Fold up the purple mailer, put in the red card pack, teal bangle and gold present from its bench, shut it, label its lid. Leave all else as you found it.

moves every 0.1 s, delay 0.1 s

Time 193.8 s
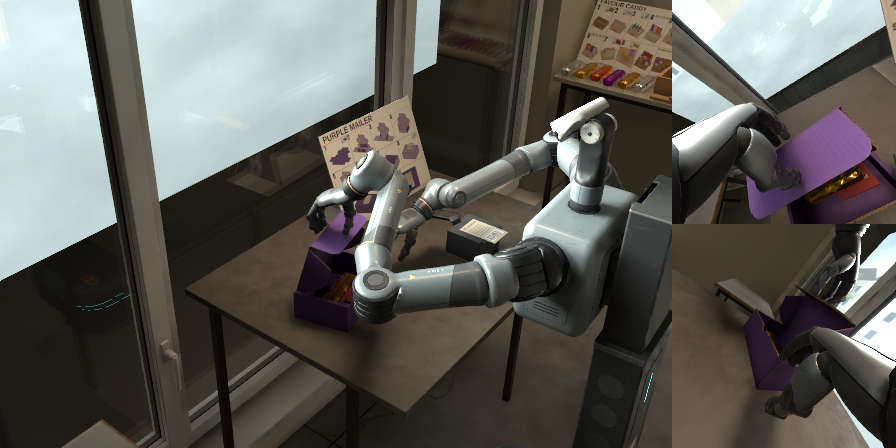C532 R536801686465591477425458449062t517507624i527586625m506587624r484586621e652742733 L497764663499600500591501459047t517486623i526422625m506422624r485422621e518742564

L494513503496500491500t500498501
L493512503496500491500
L495509502t500497500
Lt500496500
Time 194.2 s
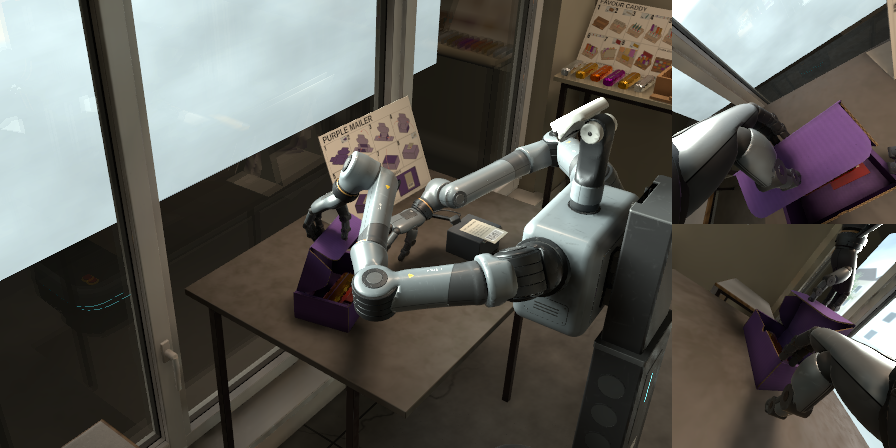C532 R536801686465591477425458449062t517507624i527586625m506587625r484586621e652742733 L496769664513599494590486459049t516487624i526422625m506422624r485422621e518743568

L498502500500500500500t501495500
Rm500498500 Lt501495500
hold
L499502500
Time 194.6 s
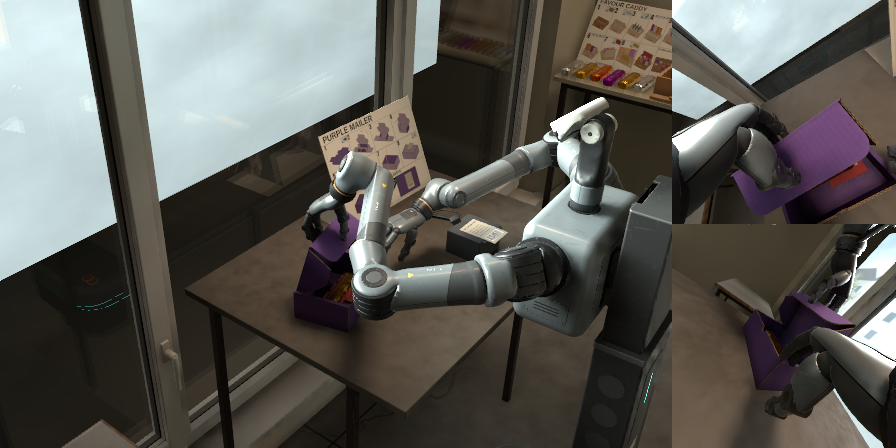C532 R536801686465591477425458449062t517507624i527586625m506587625r484586621e652742733 L496769664514599493590484459047t516485624i526422625m506422624r485422621e518743569

Lt501496499
Rm500497501
L498503501499500498500
L496505502497500494500
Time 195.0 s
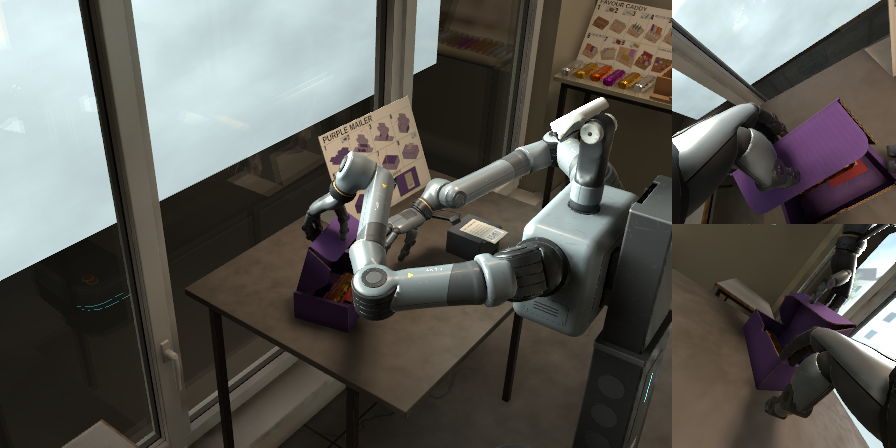C532 R536801686465591477425458449062t517507624i527586625m506587625r484586621e652742733 L496769664515599493590484459046t517484623i526422625m506422624r485422621e518743569

R500505501 L496507502496500490500
L496508502495500489500
Rm500497500 L495508502495500489500
L495509502495500489500t501495500i500501500
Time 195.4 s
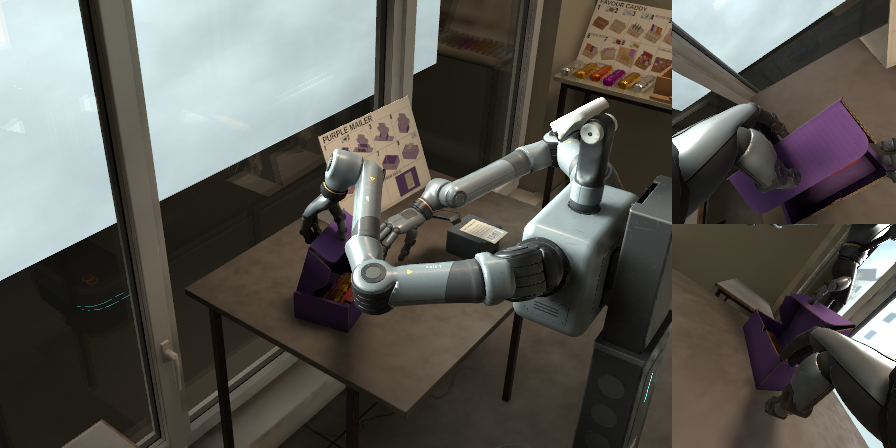C532 R536801686465591477425458449062t517507624i527586625m506587625r484586621e652742733 L495771664528595487586469461048t517486623i526421625m506422624r485422621e518743573

R500505500 L496509502495500489500t501494500
L496509502495500488500t501493500i500502500r500504500
L497508501496499491500t501490499i500503500m500502500r500505500
L498506500497499495500
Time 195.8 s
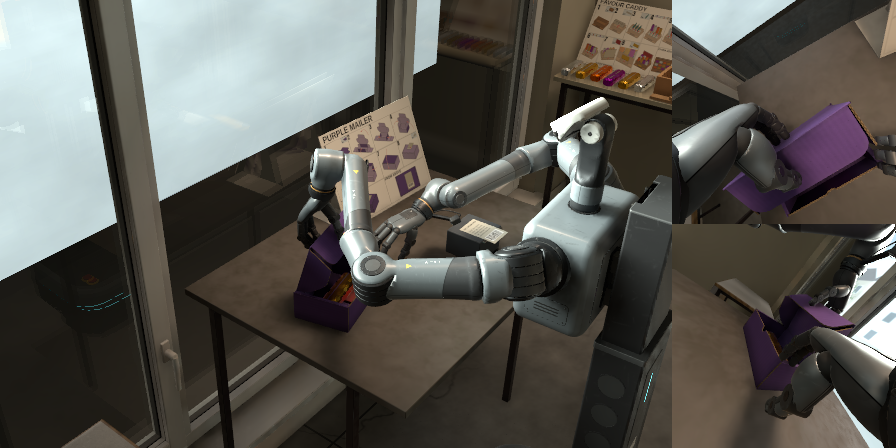C532 R536801686465591477425458449062t517507624i527586625m506587625r484586621e652742733 L494773665543588481580453463051t517489624i526422625m506420624r485424621e518742579

L500505499499500498500r500501500
hold
Lm500502500
Rm500496500
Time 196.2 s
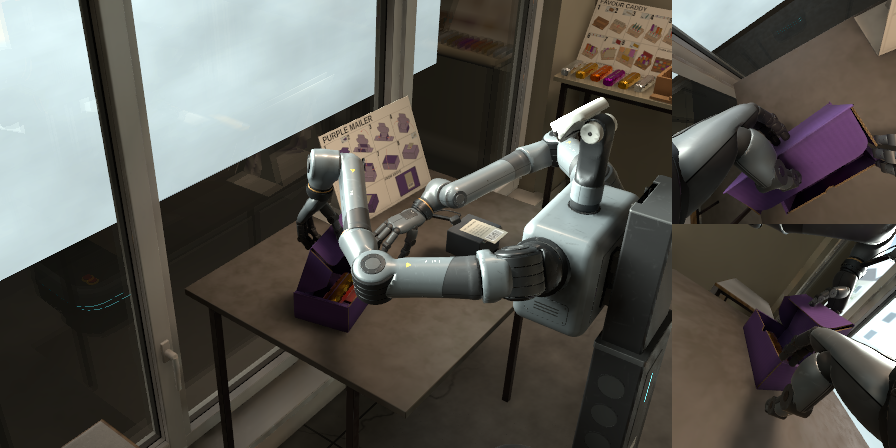C532 R536801686465591477425458449062t517507624i527586625m506587625r484586621e652742733 L494773665545587480579451464049t517487624i526423625m506421624r485425621e518742581

L502505499500499502500
L505506497502499505500t500491499
L509509495504500509500r500501500
L513511493505500513500e500507471
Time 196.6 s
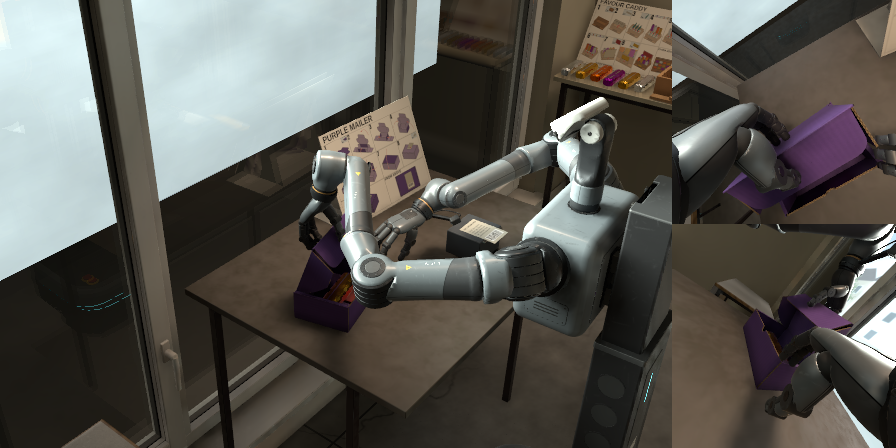C532 R536801686465591477425458449062t517507624i527586625m506587624r484586621e652742733 L495774664539590483582457463048t516487623i526424625m506421624r485425621e518743578

L515513492506500515500e501507469
L515514492507499516500e502507472
L514516492507499516500
L513517493507500515500t501493500
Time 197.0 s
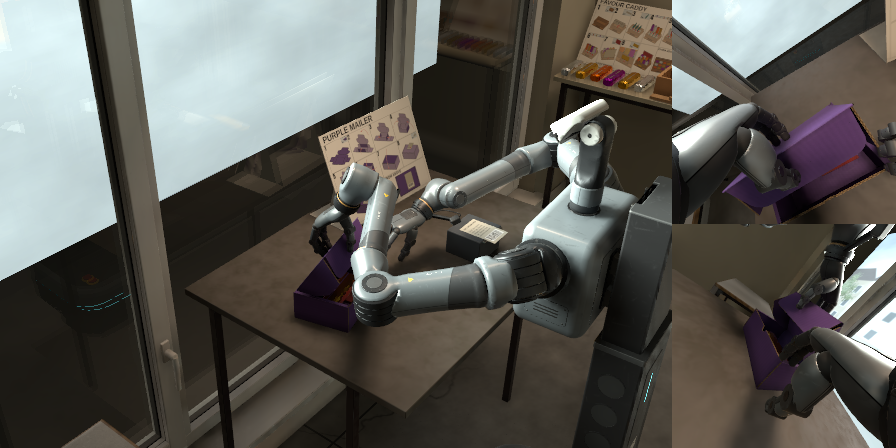C532 R536801686465591477425458449062t517507624i527586625m506587624r484586621e652743733 L501778662516598493590482460047t516486623i526424625m506422624r485425621e519745567

Rm500495500 L512518493506500515500t501494500m500501500
L512519494506500515500t501495500i500499500
L510520494507500516500
L509521495507500516500t500496500
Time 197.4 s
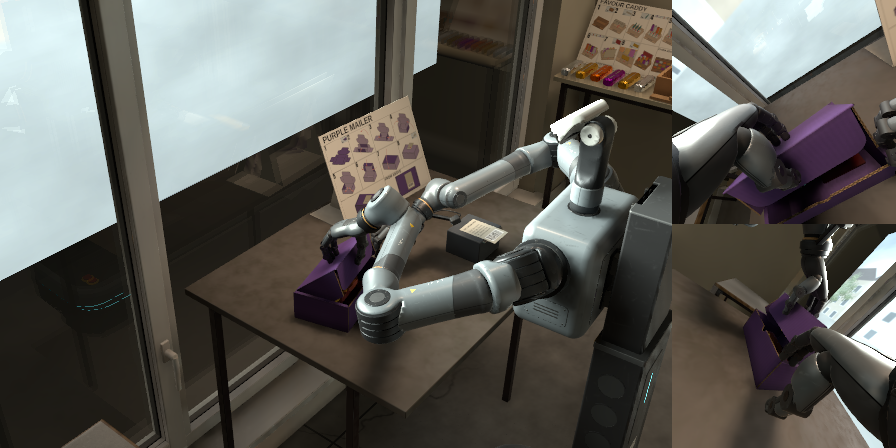C532 R536801686465591477425458449062t517507624i527586625m506587624r484586621e652743733 L506784659492600503591508459047t517486624i526424625m506422624r485425621e521749558

L508521495507500516500t500494499
L507521496507500516500t500491499i500502500
L504516497505500511500
L501509499m500502500
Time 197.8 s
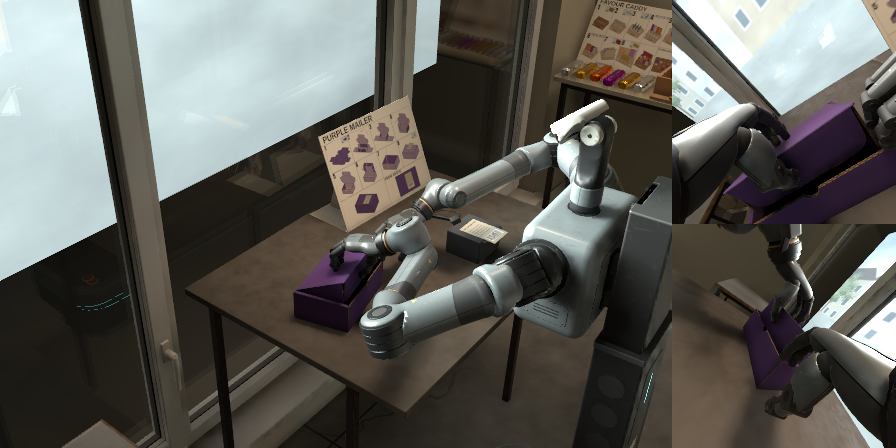C532 R536801686465591477425458449062t517507624i527586625m506585624r484586621e652743733 L509791658469594513586534461048t517486623i526423625m506421624r485425621e523756553

Lt500493500
Rm500497501
hold
R500497500m500498501 L501502503499500496500t500497500i500501500m500501500
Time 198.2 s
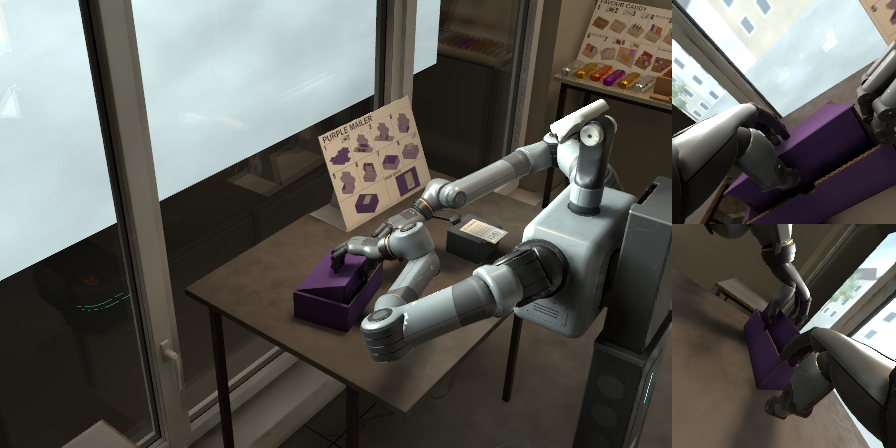C532 R536801686465591477425458449062t517507624i527586625m506585625r484586621e652743733 L509791658467593514585536462048t517486624i526423625m506421624r485425621e524757552

R500489501 L505500506497500492500t500500499i500499500m500499500r500499500
R505481507501500498500m500500499 L507498506496500489500t500501500m500499500e496495510
R513478515501500498500m500503499 L508499503495500489500t501500500i500499500m500499500r500498500e496492507
R514478520506497493500 L508500500496500491500t500499500i500499500m500499500r500498500e498496504
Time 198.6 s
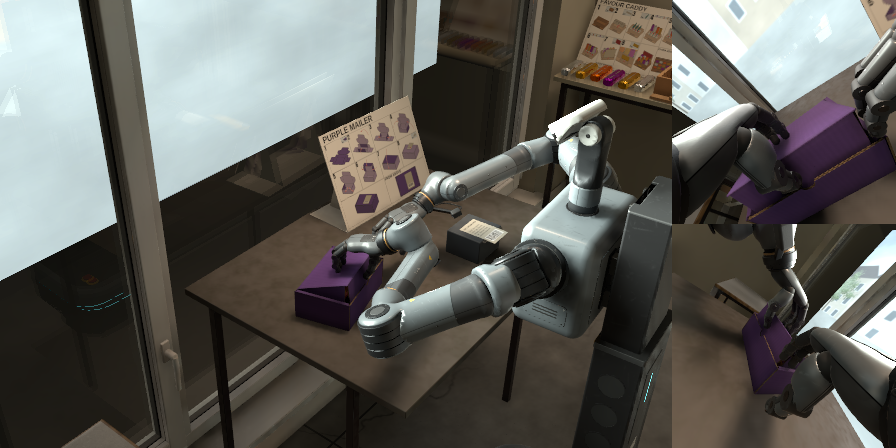C532 R538796688467592478424461449061t517507624i527586625m506584625r484586621e654740733 L511791659478597510589524461055t516490624i527420625m506418624r485423621e523756555

R509479521512493485500m500502500 L508501498496500492500t500502500i500497500m500498500r500496500
R503479519516491479500e476477499 L506503497497500492500t500508500i501489500m500491500r499488500
R499481516518491478500e467476497 L504504497498501493500t500511500i502484500m500486500r499485500
R498484513517492480500e464480495 L504506496498500495500m500486500
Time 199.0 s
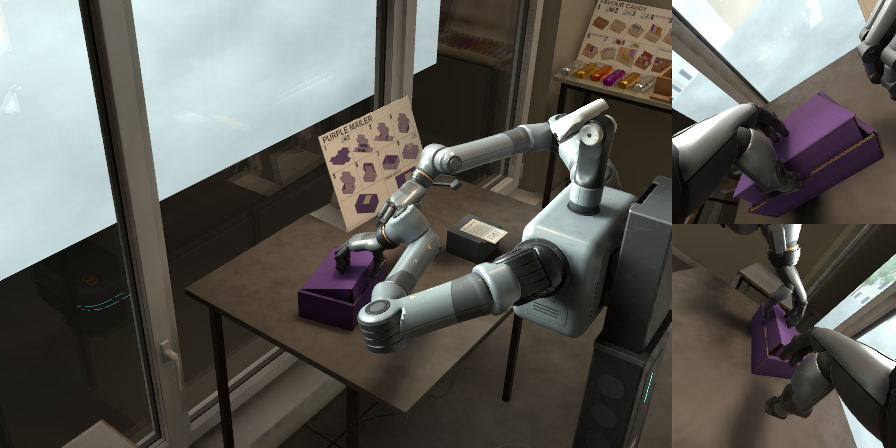C532 R542787697490599493424488436062t517507624i527586625m506586624r484586621e652732733 L514792658489599505591512460065t517494624i527413625m506412624r484415621e522755557

R499487511515493482500e468485494 L505506497498500496500i500496500m500490500
R500491508511495486500e474489494 L505507498498500496500i500502500
R499494506507496491500e482492495 L504508499i500504500m500499500
R499497503504498495500 L503508499m500502500
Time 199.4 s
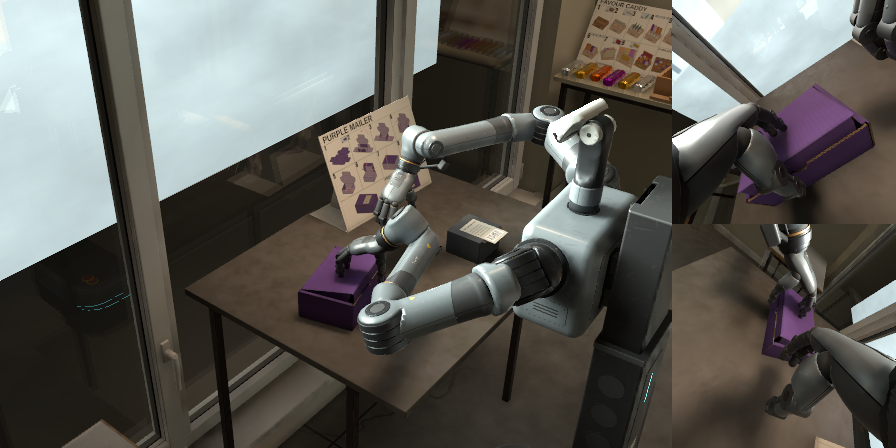C532 R542782702513598512431518430062t517507624i527586625m506586624r484586621e639725731 L517794657494600502591506459082t517500624i528404625m506399624r483407621e522755556

L502508499i500503500m500504500
L501508499i500503500m500505500
L501507500m500506501
L501507500i500502500m500506501
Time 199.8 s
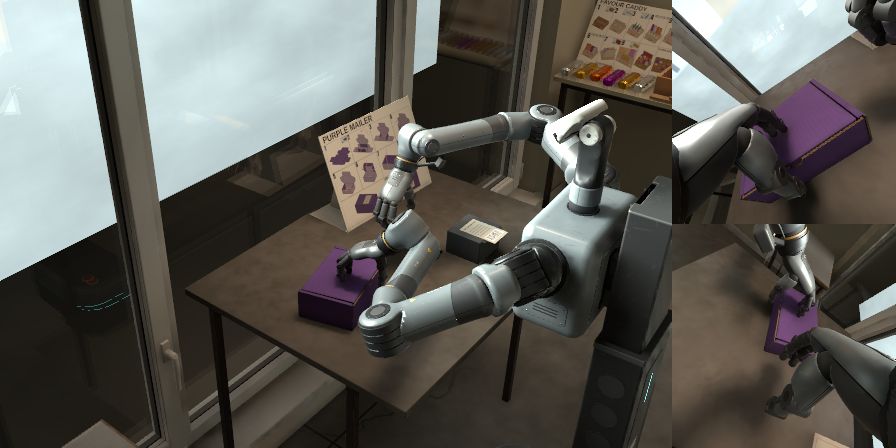C532 R542782703515598515432521430062t517507624i527586625m506586624r484586621e637724730 L517797657494600502591506459080t517500624i528407624m506401624r483407621e523757556

L500507500i500500501m500506501
L500506499i500499500m500506501
L500506499499500498500m500506501
Li500499500m500507501
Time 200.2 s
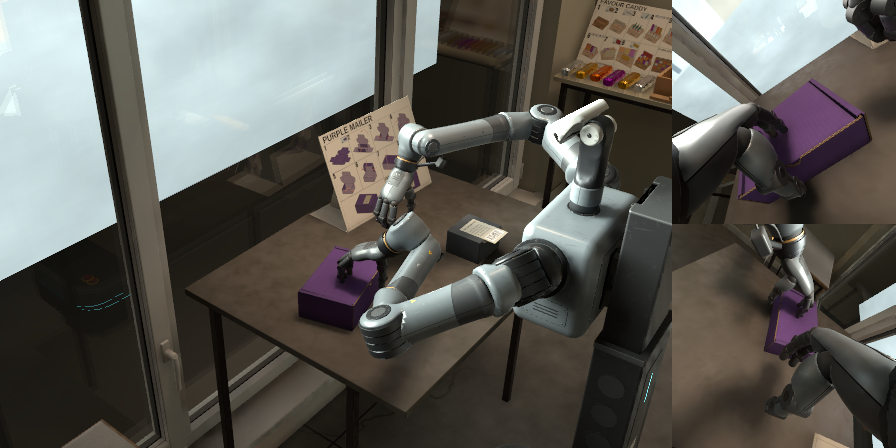C532 R543782703515598515432521430062t517507624i527586625m506586624r484586621e637724730 L517798657493600503591507459079t517500624i528408625m506402624r483407621e523757556

Li500499500m500508501
hold
L501506499m500508501
Lm500509501
R498501501
Lm500510502
hold
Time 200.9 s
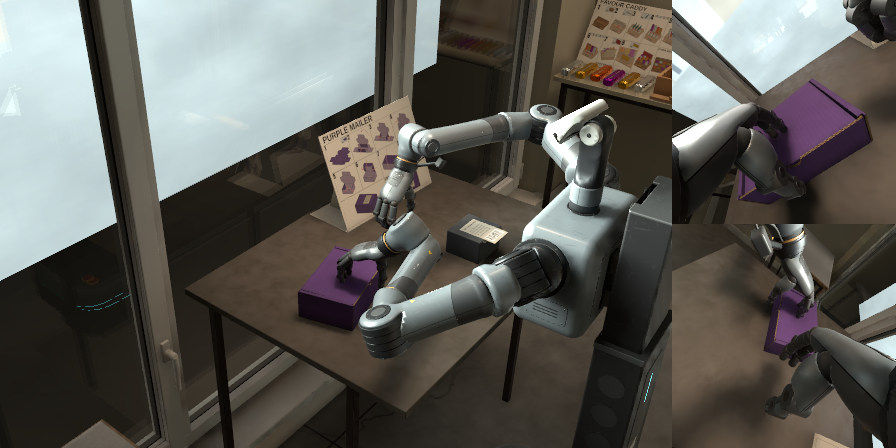C532 R542782703515598515432521430062t517507624i527586625m506586624r484586621e637724730 L517798657493600503591507459079t517500624i528407625m506403624r483407621e523758556

Lm500510501
Lm500511501
L501506499
L501505499
L501503499m500512501
L501502499
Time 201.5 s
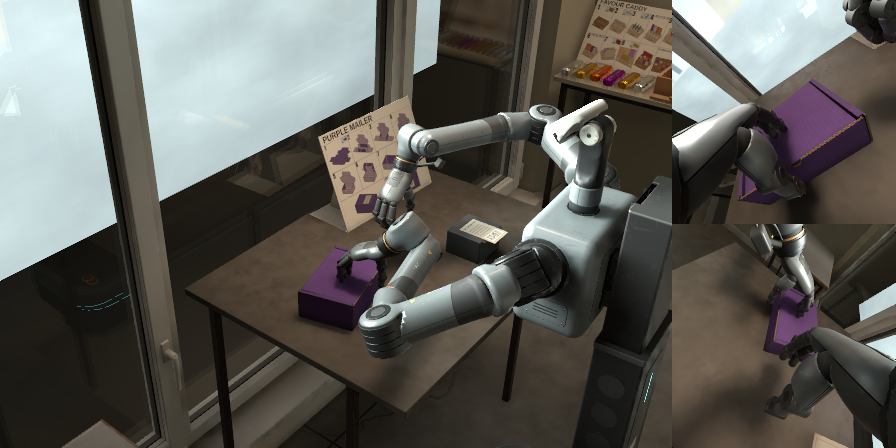C532 R542782703515598515432521430062t517507624i527586625m506586624r484586621e636724730 L517798657493600503591507459078t517500624i528407625m506405625r483407621e523757556

L501501499m500510500
L501500499
L501498499m500504499
L500497500m500501500
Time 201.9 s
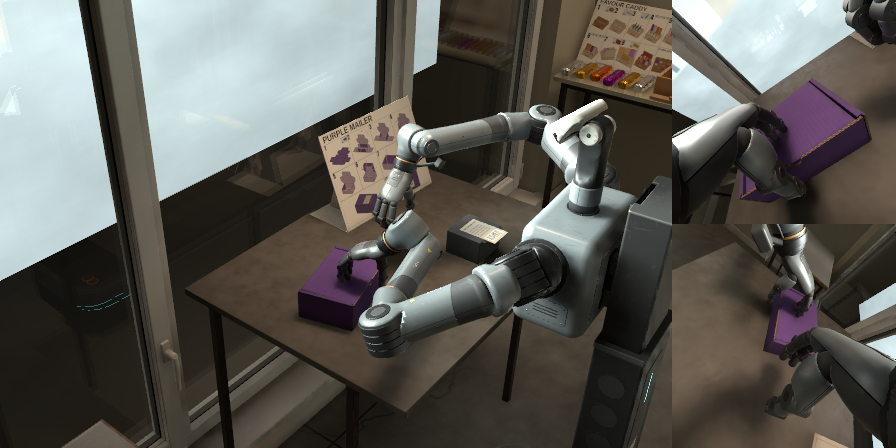C532 R542782703515598515432521430062t517507624i527586625m506586624r484586621e637724730 L517797657495600502591506459074t517500624i528407625m506414625r483407621e523757556

L498492499500502500500m500496500
L493480494500507500500m500493500
L487473487499514499500m500493500
L479481478498523498500
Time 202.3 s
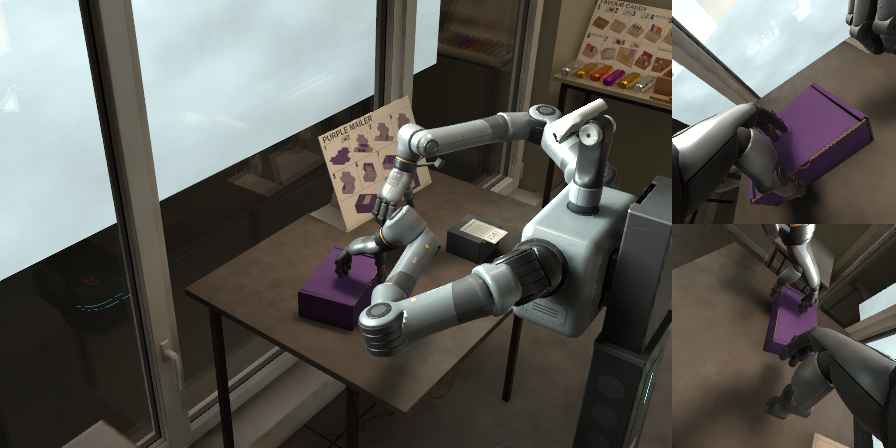C532 R542782703515598515432521430062t517507624i527586625m506586624r484586621e637724730 L515791655495600502588505452076t517500624i528407625m506409625r483407621e523755553

L473490473497530498500e515462450
R500500499 L471494471497533499500e518459456
L471494471497532499500
L471494471498532499500
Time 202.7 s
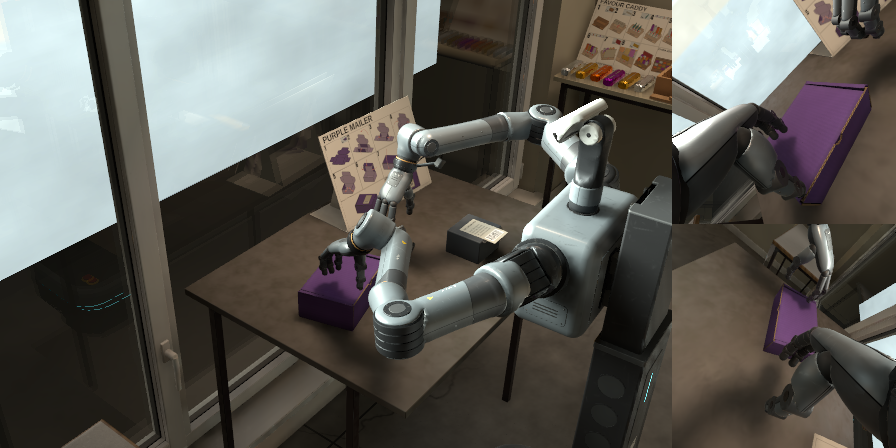C532 R542782703515598515432521430062t517507624i527586625m506586624r484586621e637724730 L505787643498600498559500419077t517500624i528407625m506407625r483407621e528739535

L470494473498532499500
L470494473497531499500
R500500500 L472494473497530498500
L476495476498527498500
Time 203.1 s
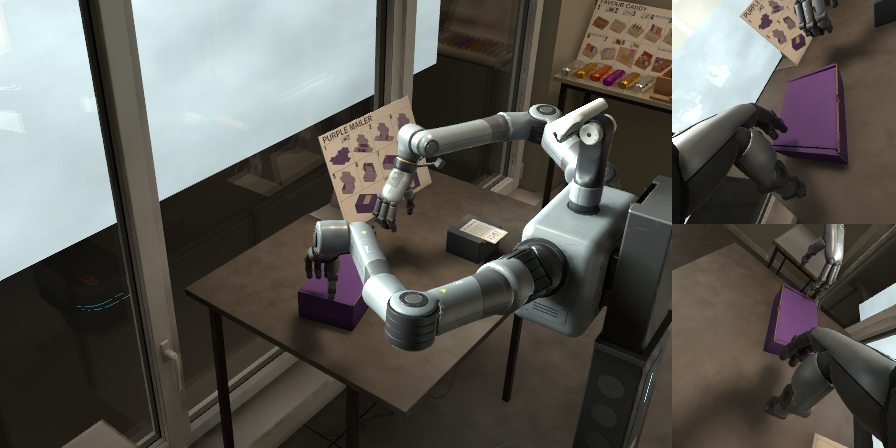C532 R542782703515598515432521430062t517507624i527586625m506586624r484586621e637724730 L492785631499600495516495401077t517500624i528407625m506407625r483407621e533729529

L481497481498523499500
L487498486498516500500
L492499492499509500500
L497500496499504500500
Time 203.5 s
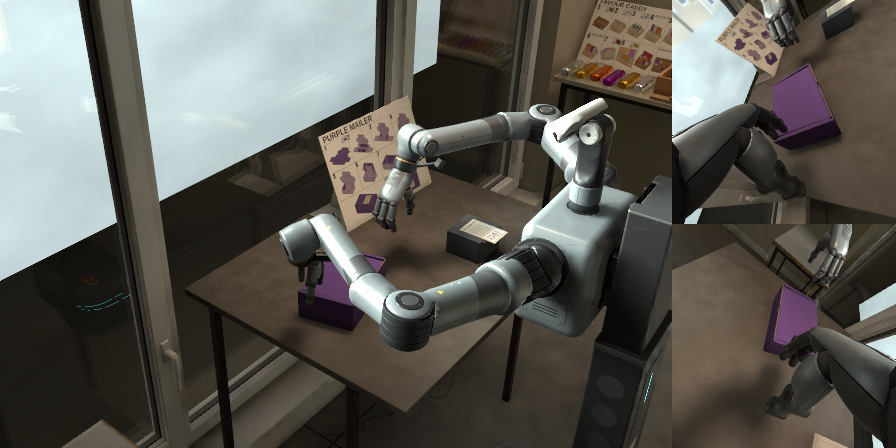C532 R542782703515598515432521430062t517507624i527586625m506586624r484586621e637724730 L485784624498600494486494401077t517500624i528407625m506407625r483407621e531731531

hold
L500500500
hold
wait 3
R500500500e500499500 Le499497500
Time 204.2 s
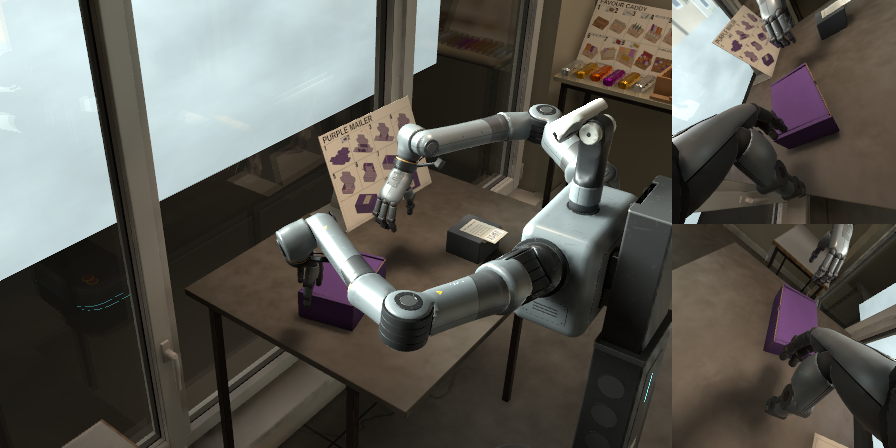C532 R542782703515598515432521430062t517507624i527586625m506586624r484586621e637724730 L484784623499600493484493402077t517500624i528407625m506407625r483407621e531731532

Re499496500
Re500495500 Le499494500
R500501500e500495500 L500501500e499493501
Re500494500 Le499492500
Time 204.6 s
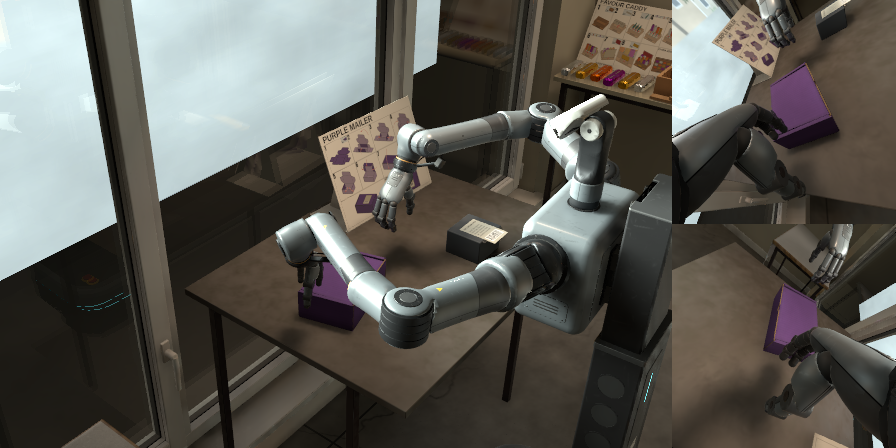C532 R542782703515598515432521430062t517507624i527586625m506586624r484586621e636723730 L484784623499600493484493402077t517500624i528407625m506407625r483407621e530730532

Re500494501 Le500492500
Re500492501 Le500491501
Re499491500 L500501500500500500500e499491501
Re499491500 Le499491501
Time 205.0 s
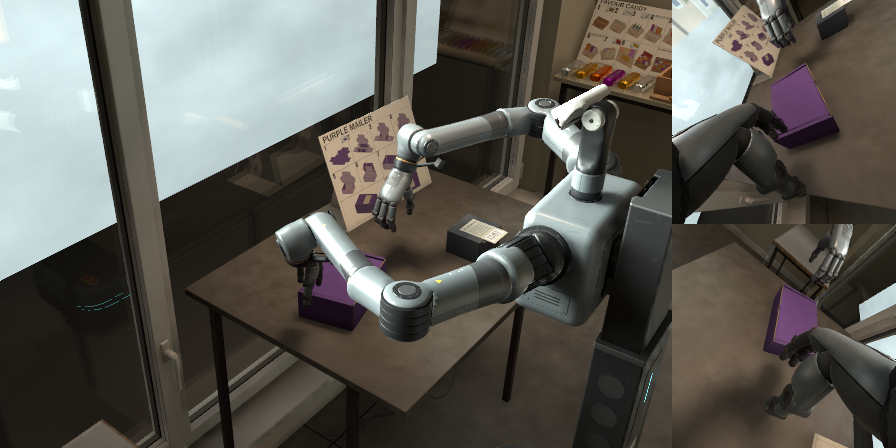C532 R542782703515598515432521430062t517507624i527586625m506586624r484586621e636720730 L484784623499600493484493401077t517500624i528407625m506407625r483407621e530726532

Re499490500 Le499489500
Re498490501 Le499489500
R500501500e499490500 Le499488502
Re498490500 Le499489501
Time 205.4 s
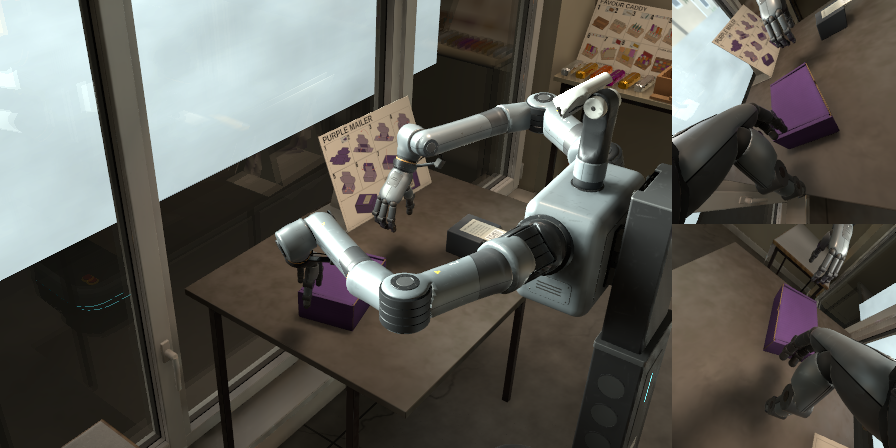C532 R542782703515598515432521430062t517507624i527586625m506586624r484586621e636715730 L484784624499600493484493402077t517500624i528407625m506407625r483407621e530722532

Re499491500 L500501500e499492502
R500500501e499489500 Le499490502
Re498489500 Le499488502
Re498491499 Le499490502
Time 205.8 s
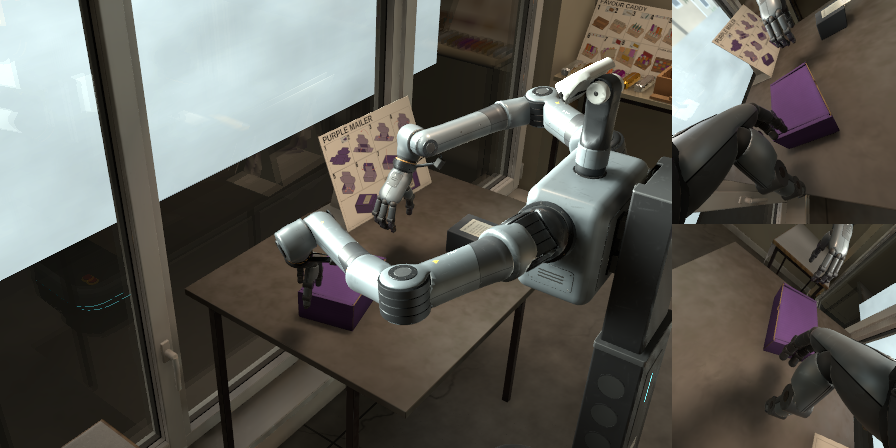C532 R542782703515598515432521430062t517507624i527586625m506586624r484586621e635711730 L484784623499600493484493402077t517500624i528407625m506407625r483407621e530717533

Re499492499 L500500500e499492502
Re499491499 Le500492502
Re498489499 Le499489503
Re497489499 Le499488503
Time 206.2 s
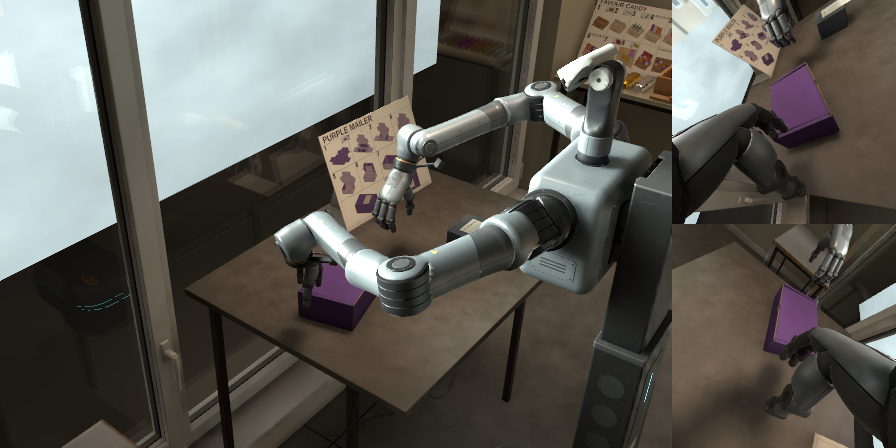C532 R542782703515598515432521430062t517507624i527586625m506586624r484586621e634707730 L484784624499600493484493401077t517500624i528407625m506407625r483407621e529713534

R500500500e498491499 Le500491503
Re498490498 Le500490503
Re497488498 L500500500e499488504
Re497489498 Le499489504
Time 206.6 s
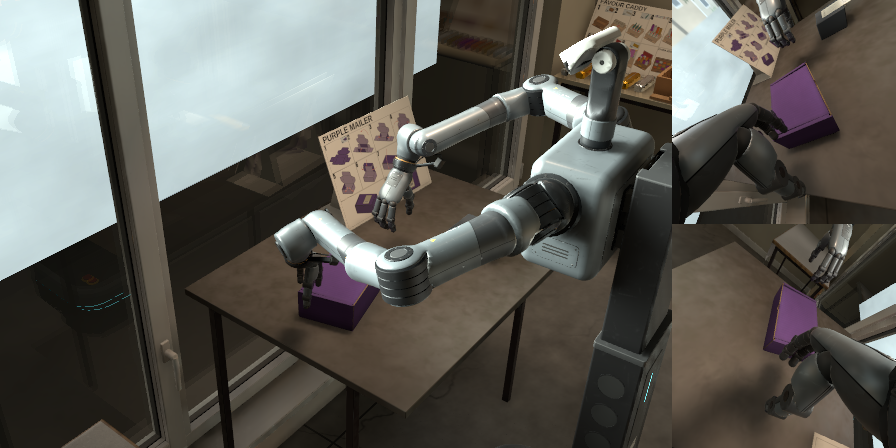C532 R542782703515598515432521430062t517507624i527586625m506586624r484586621e633703729 L484784624499600493484493402077t517500624i528407625m506407625r483407621e529709535

Re497490498 L500500500e500491504
Re497489497 Le500490504
R500500500e496489497 Le500489505
Re496489497 Le500489505
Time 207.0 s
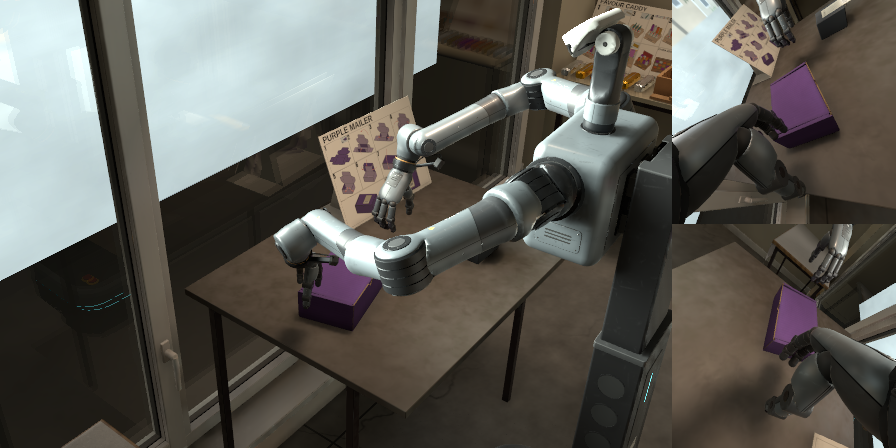C532 R542782703515598514432521430062t517507624i527586625m506586624r484586621e631698728 L484784623499600493484493402077t517500624i528407625m506407625r483407621e529704537

Re497489497 L500500500e500490505
Re497490497 Le500490505
Re497491497 Le500491505
Re497492496 Le501491505
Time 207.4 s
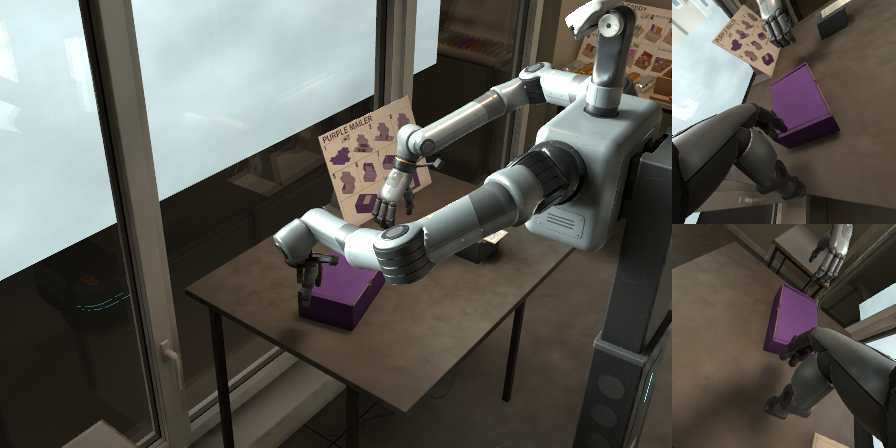C532 R542782703515598514432521430062t517507624i527586625m506586624r484586621e629693727 L484784624499600493484493402077t517500624i528407625m506407625r483407621e529700539

Re497490496 Le501491506
R500499501e496489495 Le501490506
Re496490495 L500499500e501490507
Re497491495 Le501491506
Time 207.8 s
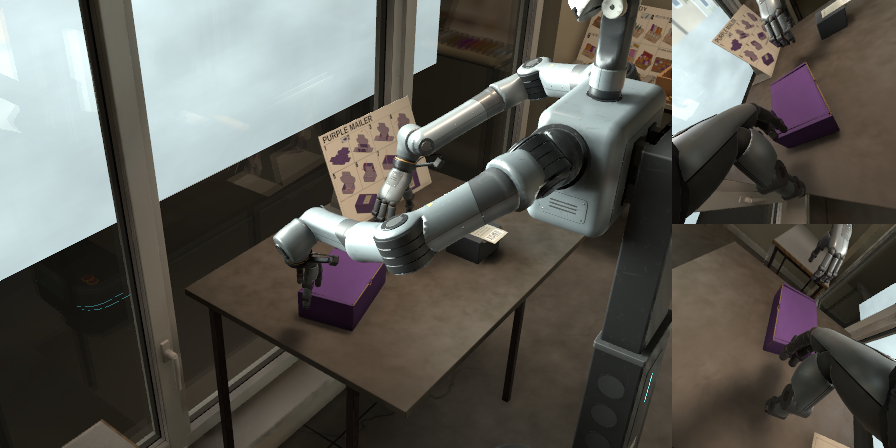C532 R542782703515598514432521430062t517507624i527586625m506586624r484586621e628689725 L484784623499600493484493402077t517500624i528407625m506407625r483407621e529696542

Re497493496 Le501493505
Re498494497 Le501494504
Re498495497 Le501495504
R500499500501500500500e498495497 Le501495504
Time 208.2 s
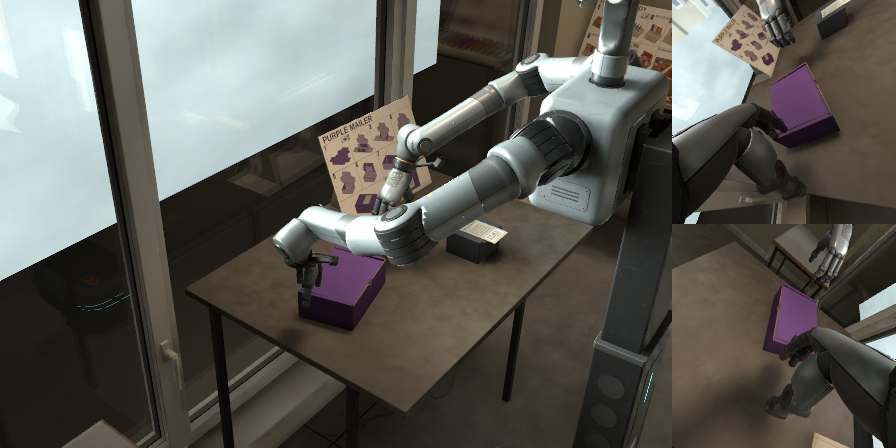C532 R542782703515598514432521430062t517507624i527586625m506586624r484586621e626686723 L484784623499600493484493402077t517500624i528407625m506407625r483407621e530693544

Re498497497
hold
Re499497499 Le500497502
L500499500
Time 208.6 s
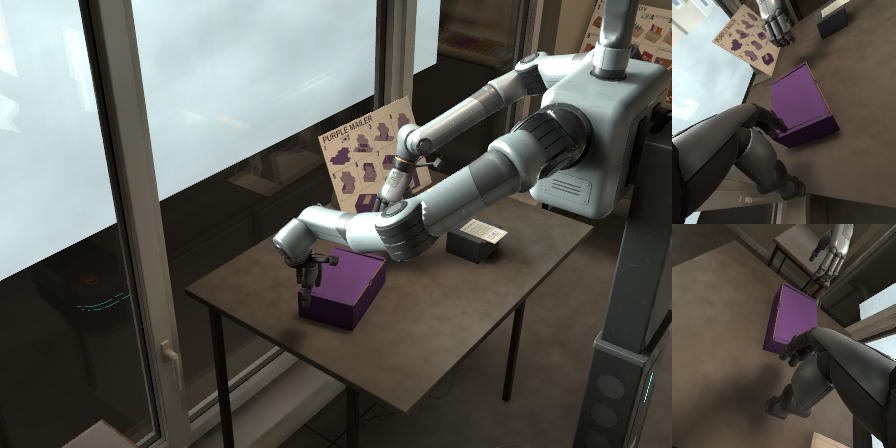C532 R542782703515598515432521430062t517507624i527586625m506586624r484586621e626685722 L485784623499600493484493402077t517500624i528407625m506407625r483407621e530691546

hold
hold
hold
R516499500502492499500t500501500i500499500m500499500r500499500
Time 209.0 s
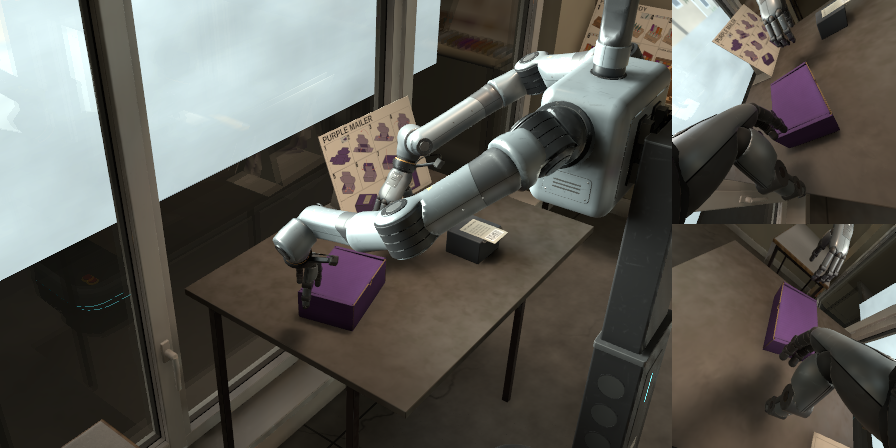C532 R542782703515598515432521430062t517507624i527586625m506586624r484586621e625684722 L484784623499600493484493402077t517500624i528407625m506407625r483407621e530690546

R534499499504484498500t500507500i499493500m500493500r501493500
R550500499505478498500t500512500i499488500m500488500r501488500
R559500499506474497500t500512500i499488500m500488500r501488500e529483515 L501499501
R560501499507473497500t500502500i500499500m500499500r501494500 L501499501
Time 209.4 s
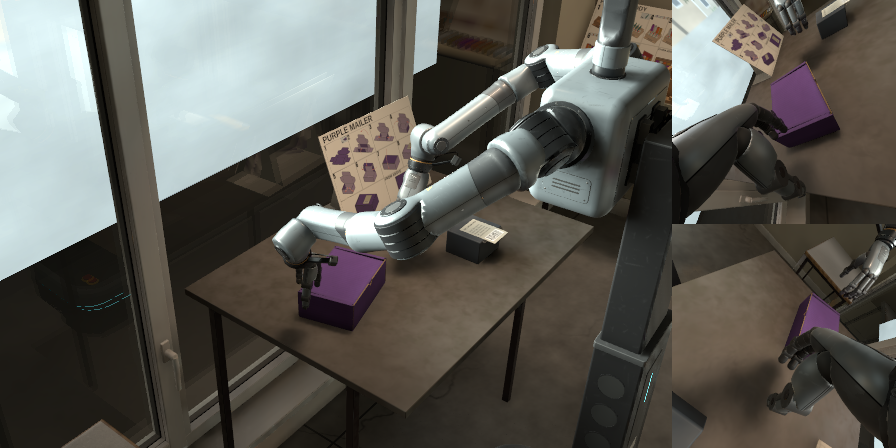C532 R558782703512596525452527416045t517516624i526577625m506577625r485578621e633681726 L484784623499600493484493402077t517500624i528407625m506407625r483407621e530690546

R555503498509474498500t501509498i500495499m500498499r500495500
R553507497511474499500t500499500i500497500m500497500r500498500
R551508498513473500500t500503500r500498500 L499500499
R552511499515471502500t500502500i500499500m500500501
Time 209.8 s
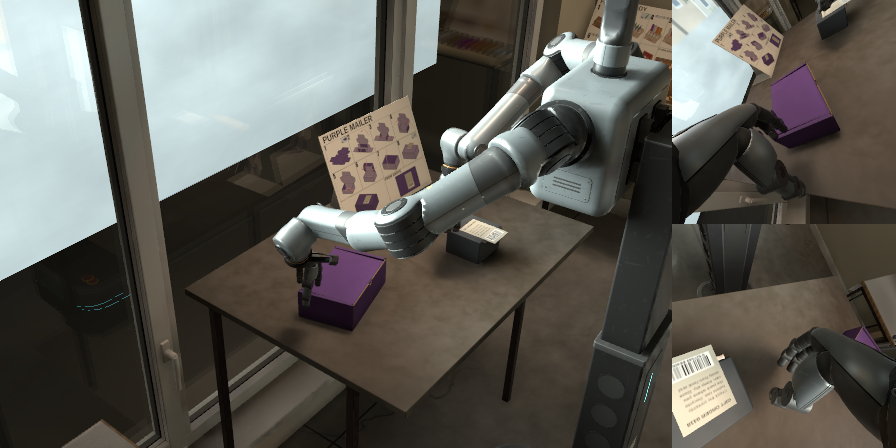C532 R581783703500591541488541409035t517521623i526572624m506573624r485572621e645675731 L484784624499600493484493402077t517500624i528407625m506407625r483407621e530690546

R553514499517470503500t501520496i499490498m500496499
R552516498518470505500t500501500i500499500m500499500 L501499500
R549517499519470506500t500505499i500497499m500496499
R547517499519470507500t500491502i500505501m500500501
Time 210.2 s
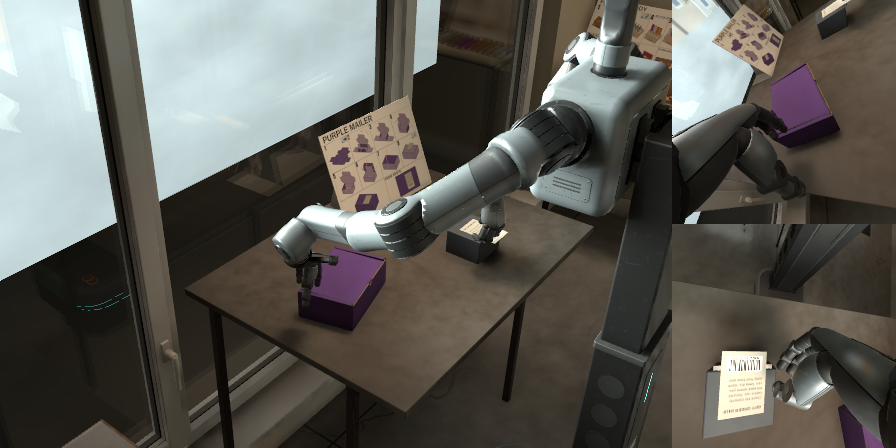C532 R602789703472578556522562425023t517529622i525567624m506570624r485571621e658676731 L484784624499600493484493402077t517500624i528407625m506407625r483407621e530690546

R544516499518472507500
R539515500516475506500t500495501
R532513500513479506500
R523509501509485504500
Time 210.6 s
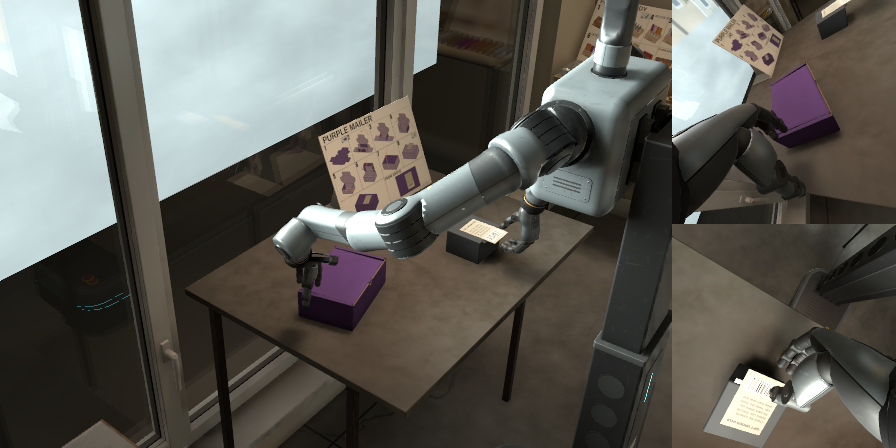C532 R619795703443559557539580455031t517523623i526570625m506570625r485571621e672681729 L484784623499600494484493402077t517500624i528407625m506407625r483407621e530690546

R514505501506490502500
R506502500503495501500
hold
hold
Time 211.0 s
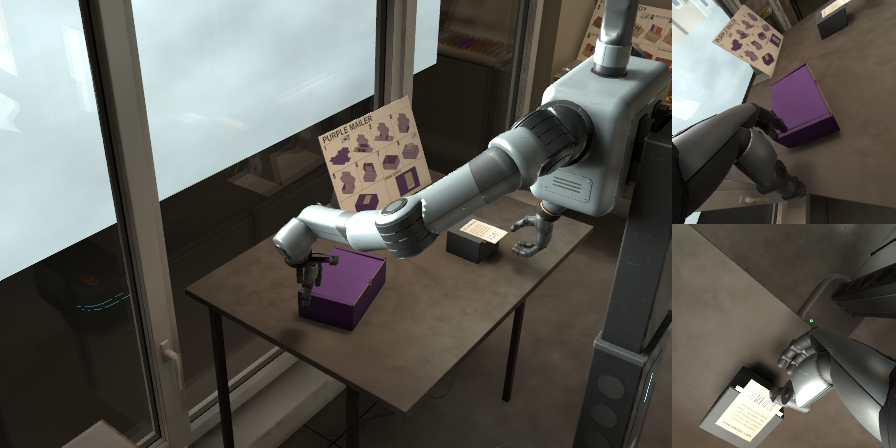C532 R624797703434553553541585466031t517523623i526571625m506570625r485571621e677683727 L484784624499600493484493402077t517500624i528407625m506407625r483407621e530690546

hold
hold
hold
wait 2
R494503504
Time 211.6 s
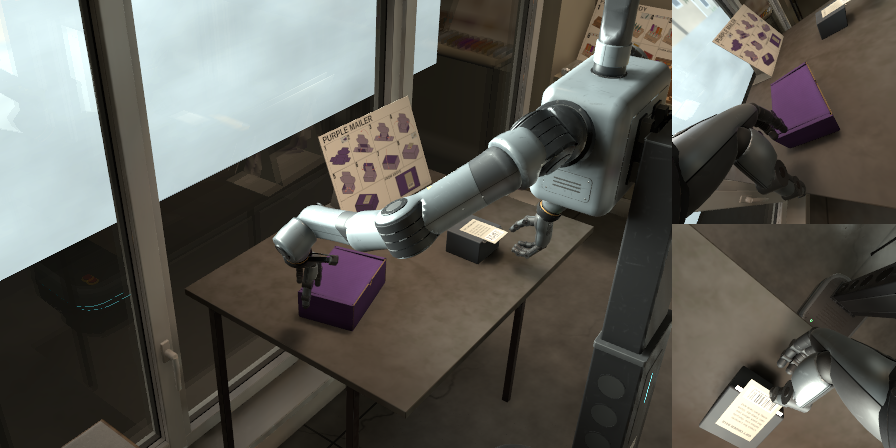C532 R624797703434553553541585466031t517523623i526571625m506570625r485571621e677683727 L484784624499600493484493402077t517500624i528407625m506407625r483407621e530690546

R488506509
R485506511e488503502
R486506511500501500500e488501503 L500500500
R487504510
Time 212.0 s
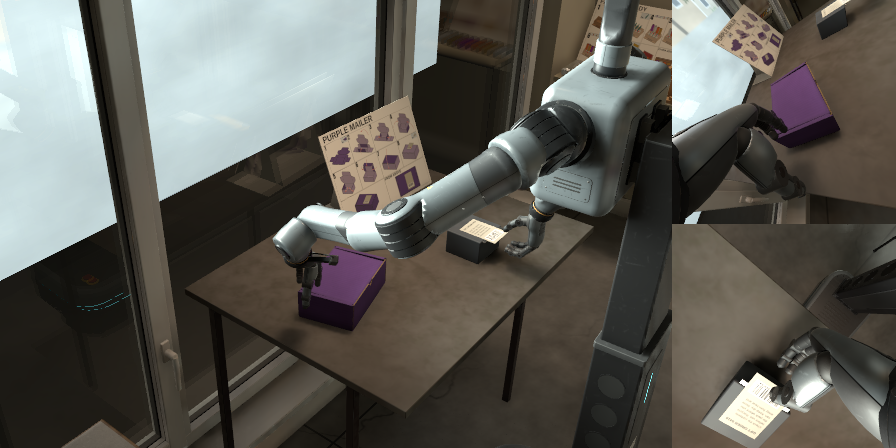C532 R619799706434553553541585466031t517523623i526571625m506570625r485571621e674684727 L484784624499600493484493402077t517500624i528407625m506407625r483407621e530690546

R489502510
R490501509
R491501508
R494500505
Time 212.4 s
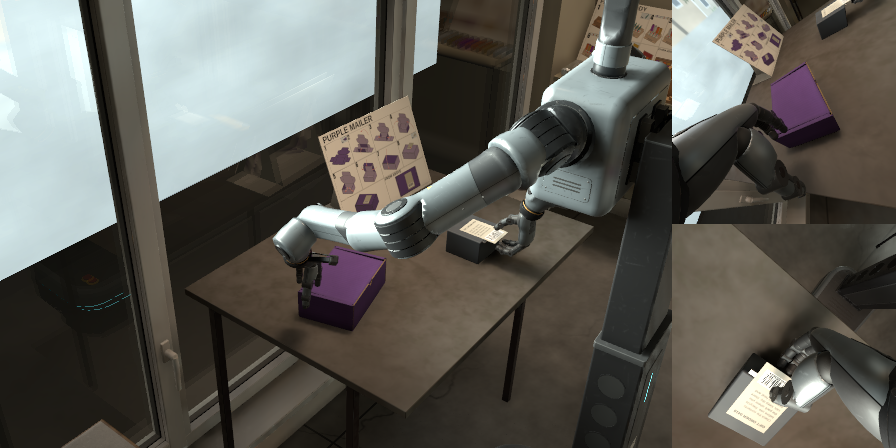C532 R614800710435553554541585466031t517523623i526571625m506570625r485571621e671684728 L484784623499600493484493402077t517500624i528407625m506407625r483407621e530690546

R497500502
hold
hold
Rt500503500i500497500m500496499r500497500
Rt500505500i500495500m500494499r500495500
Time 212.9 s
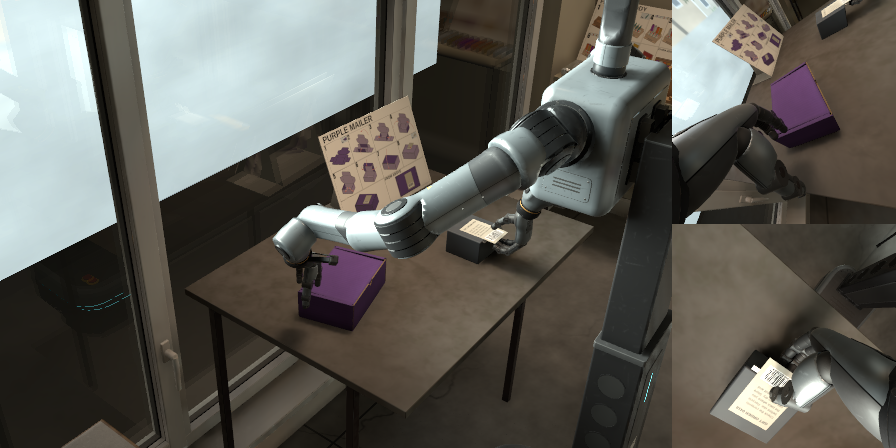C532 R613800711435553554541585466031t517523623i526571625m506570625r485571621e670684728 L484784623499600493484493402077t517500624i528407625m506407625r483407621e530690546

Rm500494500r500495500
Rt500504500i500495500m500495500r500495500
Rt500503500i500495500m500495500r500495500
Rt500503500i500495500m500495500r500495500
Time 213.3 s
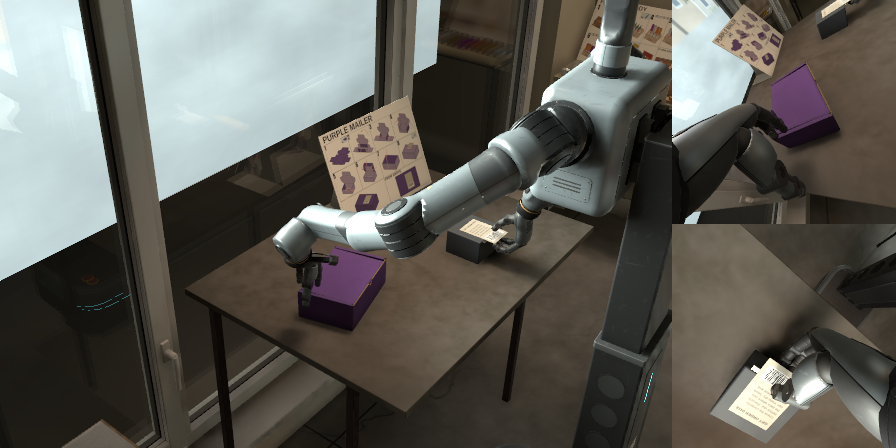C532 R613800711435553554541585466020t517528623i525565625m506564625r486566621e670684728 L484784623499600493484493402077t517500624i528407625m506407625r483407621e530690546

Rt500504500i500495500m500495500r500494500
Rt500504500i500495500m500495500r500494500
Rt500504500i500495500m500495500r501494500
Rt500504500i499495500m500495500r501494500
